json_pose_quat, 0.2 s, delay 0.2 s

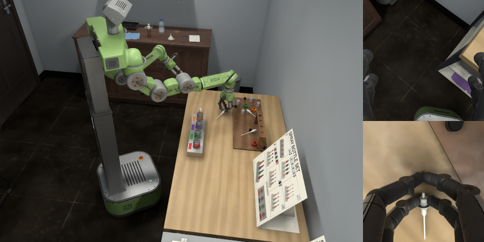R 679 -215 21, 0 1 -100, 48 -88 -1, 0, tips 18 -6 146, 18 7 146, -18 12 147, -18 -12 147. L 498 218 104, 58 9 -81, 15 -99 0, 126, tips 18 74 147, 18 -74 147, -18 -74 147, -18 74 147. Base. Camera -229 -1553 1254, 31 70 -65, 92 -39 2
{"right": {"position": [0.679, -0.215, 0.021], "rotation": [0.003, -0.969, -0.247, 0.001], "gripper": 0.000, "thumb": [0.018, -0.006, 0.146], "index": [0.018, 0.007, 0.146], "middle": [-0.018, 0.012, 0.147], "ring": [-0.018, -0.012, 0.147]}, "left": {"position": [0.498, 0.218, 0.104], "rotation": [0.025, -0.949, -0.071, -0.307], "gripper": 0.126, "thumb": [0.018, 0.074, 0.147], "index": [0.018, -0.074, 0.147], "middle": [-0.018, -0.074, 0.147], "ring": [-0.018, 0.074, 0.147]}, "base": [0.000, 0.000, 0.000]}

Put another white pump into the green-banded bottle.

{"right": {"position": [0.675, -0.212, 0.053], "thumb": [0.018, -0.004, 0.145], "index": [0.018, 0.002, 0.144], "middle": [-0.018, 0.004, 0.144], "ring": [-0.018, -0.005, 0.144]}}
